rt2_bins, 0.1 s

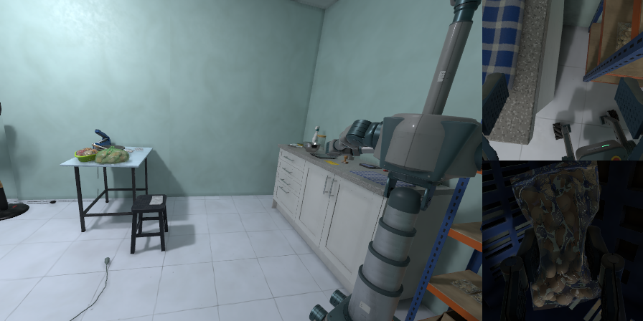R 721 -373 181, 61 -26 -74, -69 29 -67, 41. L 466 133 295, 63 -16 -76, -25 -97 0, 96. Base. Camera -956 -221 584, 56 79 -25, 82 -56 9

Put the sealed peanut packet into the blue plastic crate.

0 127 129 124 130 132 128 146 128 128 128 128 128 128 0 128 128 128
